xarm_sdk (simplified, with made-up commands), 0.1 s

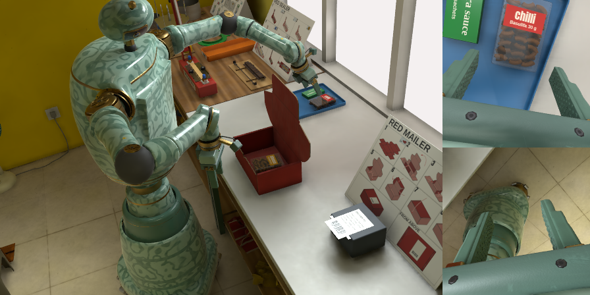R 366 -227 955, 2 0 -100, -1 -100 0, 56. L 620 455 875, 32 24 -92, 62 -78 1, 83. Base. Camera 707 -1273 1845, -23 78 -58, 97 20 -13
right.set_servo_cartesian([365.5, -227.0, 955.1, -179.9, -1.2, -0.7])
right.set_gripper_position(434)
left.set_servo_cartesian([620.0, 454.8, 875.2, 179.1, -23.8, 38.7])
left.set_gripper_position(643)
base.move(0.0, 0.0, 0.0)

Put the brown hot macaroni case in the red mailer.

right.set_servo_cartesian([365.5, -227.0, 955.0, -179.9, -1.2, -0.7])
left.set_servo_cartesian([629.0, 461.8, 868.1, 179.1, -23.8, 38.5])
